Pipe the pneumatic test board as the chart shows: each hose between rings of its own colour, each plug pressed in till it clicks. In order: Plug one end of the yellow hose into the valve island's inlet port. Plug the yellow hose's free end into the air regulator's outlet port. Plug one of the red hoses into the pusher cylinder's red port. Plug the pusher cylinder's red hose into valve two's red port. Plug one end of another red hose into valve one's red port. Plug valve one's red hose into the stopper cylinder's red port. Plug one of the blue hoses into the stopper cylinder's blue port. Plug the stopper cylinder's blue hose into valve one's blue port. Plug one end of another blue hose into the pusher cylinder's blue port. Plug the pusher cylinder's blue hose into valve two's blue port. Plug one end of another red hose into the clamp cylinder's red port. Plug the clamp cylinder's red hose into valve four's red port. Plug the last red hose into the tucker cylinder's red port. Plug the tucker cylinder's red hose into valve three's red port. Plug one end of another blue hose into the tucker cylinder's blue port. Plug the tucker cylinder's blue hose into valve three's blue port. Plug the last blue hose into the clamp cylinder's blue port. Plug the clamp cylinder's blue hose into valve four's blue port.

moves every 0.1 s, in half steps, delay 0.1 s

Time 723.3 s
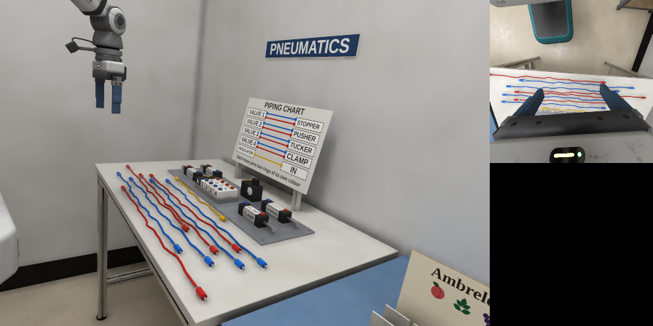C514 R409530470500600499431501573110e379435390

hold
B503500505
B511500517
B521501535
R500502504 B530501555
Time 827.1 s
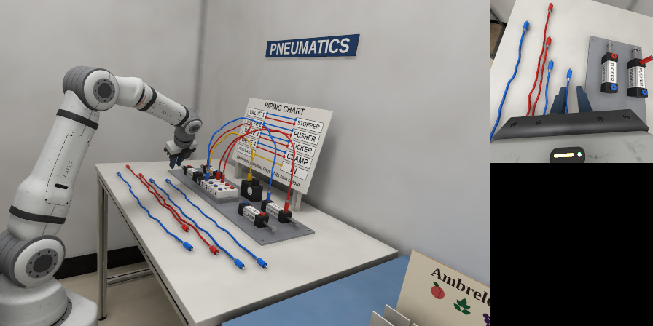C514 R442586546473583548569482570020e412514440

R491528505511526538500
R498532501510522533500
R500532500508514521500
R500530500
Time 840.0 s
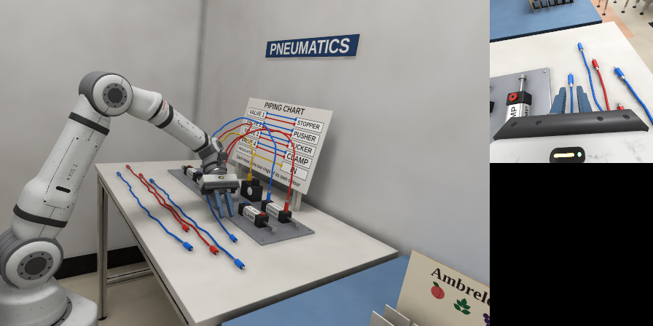C514 R500595459534567434411500454020e422516438

R516514472
R523522461496500498500
R524526458496500498500
R520528467
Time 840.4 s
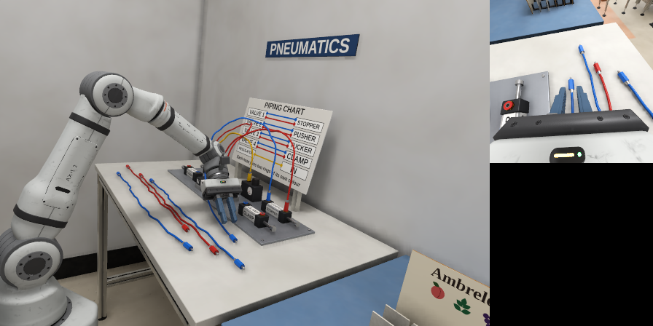C514 R503598454535565433411500454020e423516437

R514528476499500498500
R508526486
R505520492
R502510496
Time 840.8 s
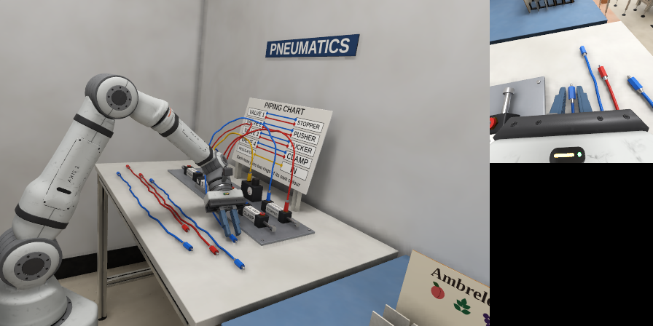C514 R506604449535564432411501454020e426517437

hold
hold
R500498500500500500480
hold
R500500500
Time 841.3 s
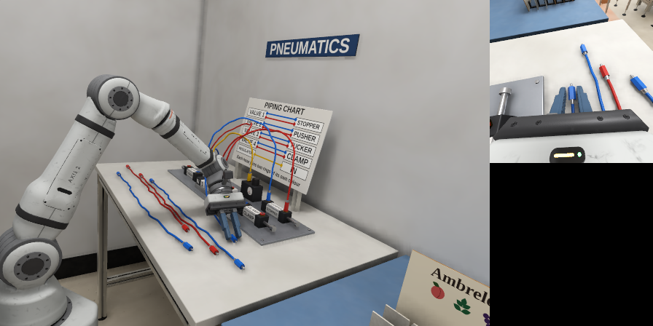C514 R507606448536564432411501454020e426517437

hold
hold
hold
R498496501
R498476504503502501500
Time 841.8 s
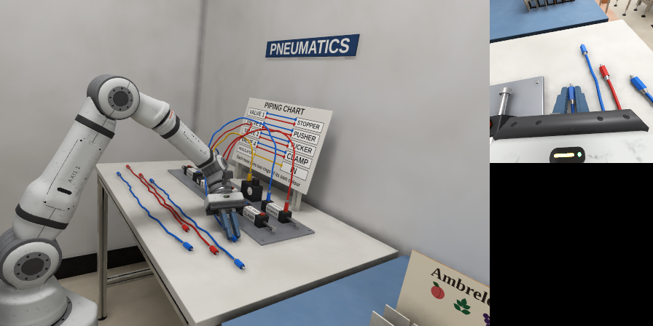C514 R507606448536564432411501454013e426517437

R496450509507504500500
R492432521522512498500
R487426538537520497500
R485424541545522497500
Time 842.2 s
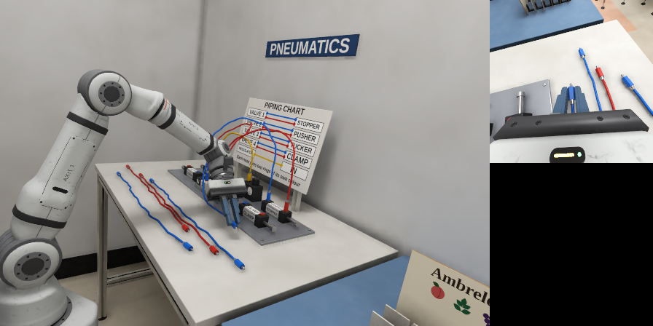C514 R505594452532572438408507460013e423515433

R486424543547522498500
R485422541547524498500
R485422541547524498500
R486424543547524498500
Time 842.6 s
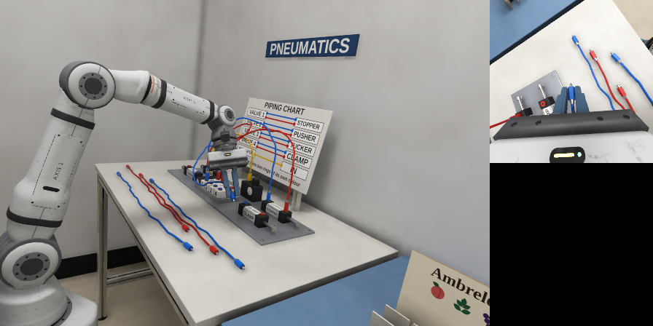C514 R502578461525589461404520482013e416511427

R488424542547524498500
R488424542545524497500
R485422541545522497500
R485422541547522498500
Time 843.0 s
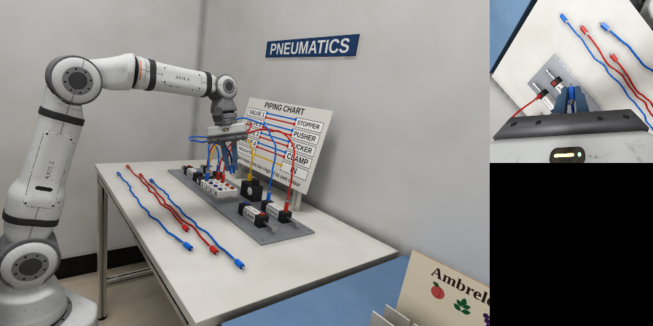C514 R499561471523597489403524507013e411509422

R487422540547524498500
R486424543547524498500
R486424543546524496500
R485422541546522496500
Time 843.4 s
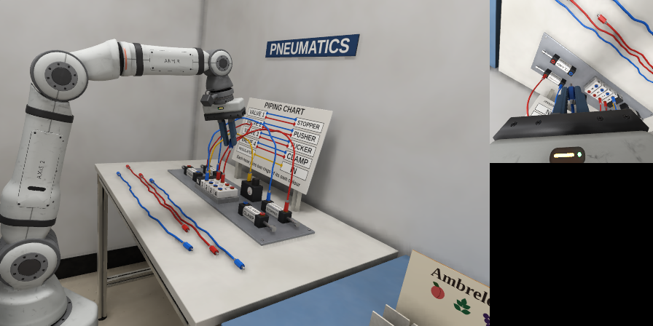C514 R497547479526595515407521530013e406508417

R484422544547522498500
R483428550547524498500
R480438556545522497500
R471468573536516498500
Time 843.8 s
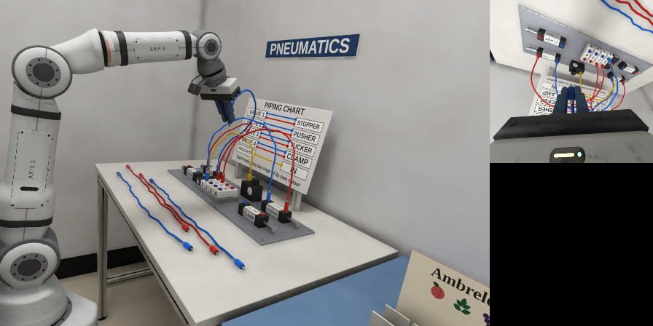C514 R493528490535583544416507554013e400507413

R463502587524512497500
R464548584513506499500
R464584570
R469606558
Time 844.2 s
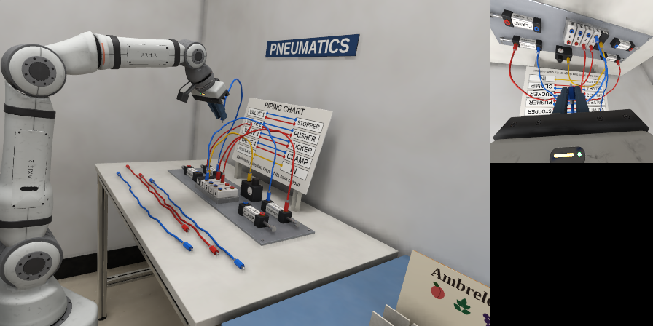C514 R486533508540574553420500560013e397507412

R470614552
R474614550500500500500
R476614549
R478614550
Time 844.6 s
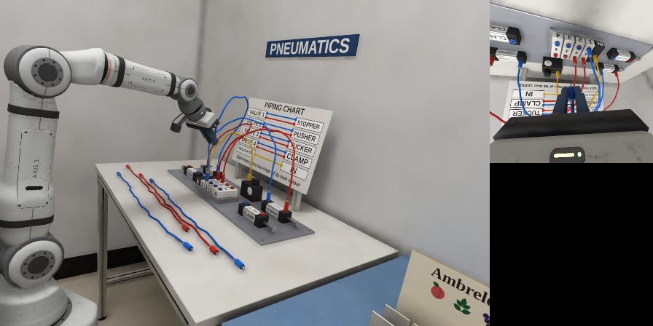C514 R480557519540574553420500560013e398507414

R486610548
R500592539
R510572529
R511550519
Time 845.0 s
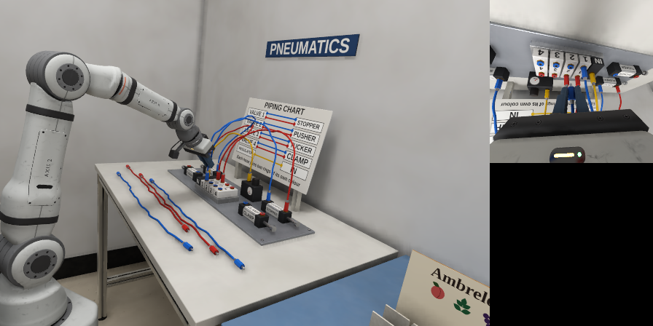C514 R478579529540574553420500560013e403508423

R508534514
R504516507
hold
hold
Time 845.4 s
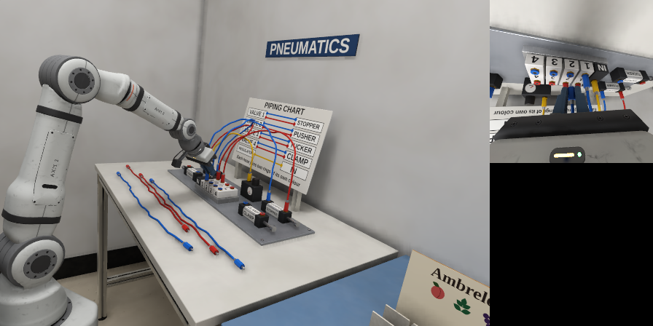C514 R480585531540574554420500560013e406510427

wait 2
R501508497
R501518497
R499518498
R500514500
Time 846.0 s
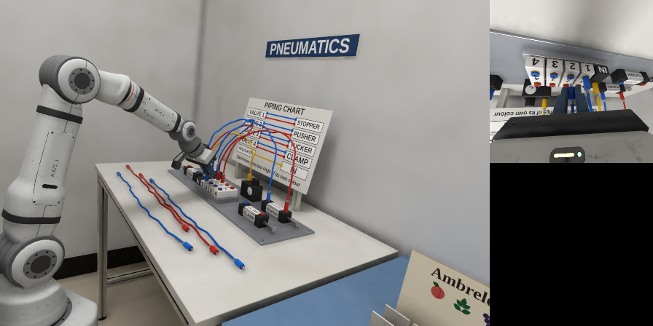C514 R480587531540574554420500560013e407510428

R500514500
R500516500
R499518498
R500526500
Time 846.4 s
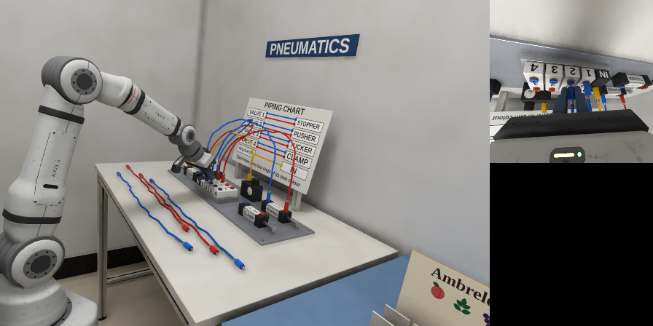C514 R480590531540574554420500560013e407510429

R500532500
R500536500
R502534499
hold
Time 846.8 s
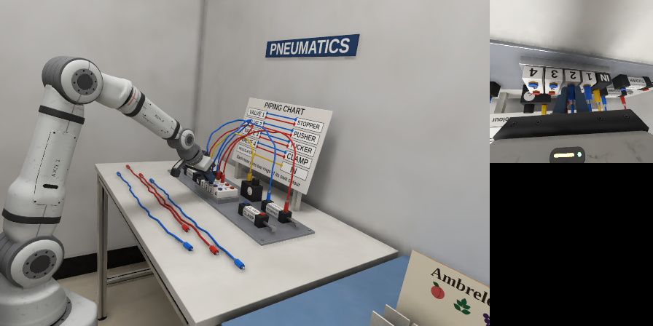C514 R479592531541572556420500560014e408510429

R502516499
R502510499
R502502499
R502498499
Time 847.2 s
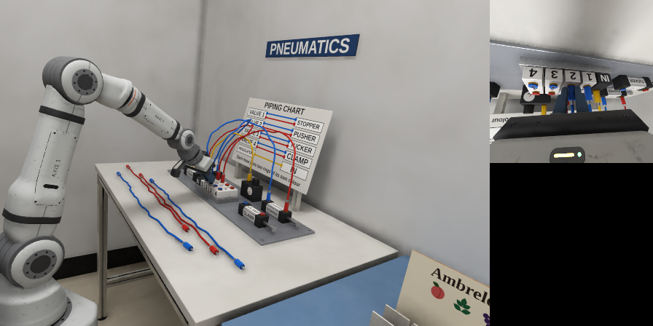C514 R479592531541573555420500560013e408510429

hold
hold
R501498497500500500510
R501498497500500500507
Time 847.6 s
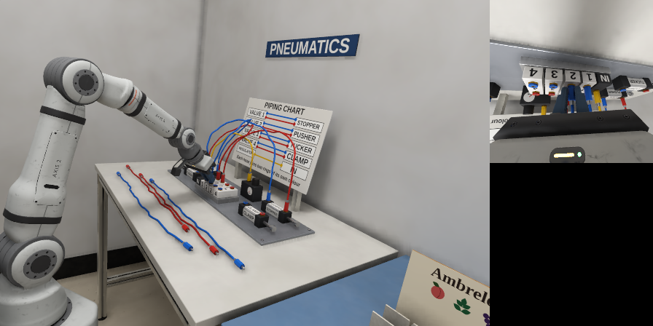C514 R480592531540574554420500560013e408510429

hold
hold
R494492494
R483480480
